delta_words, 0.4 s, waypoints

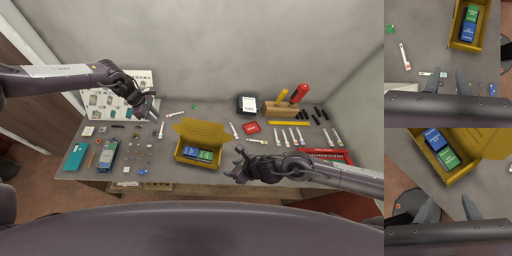R 166 651 212, -32 89 31, 70 0 72, 54. L -164 583 425, 42 91 -4, -9 0 -100, 29. Base. Head 0 57. Camera 1580, 0 84 54, 100 0 0

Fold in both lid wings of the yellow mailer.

R away 1 L away 1 B504534406 E501500
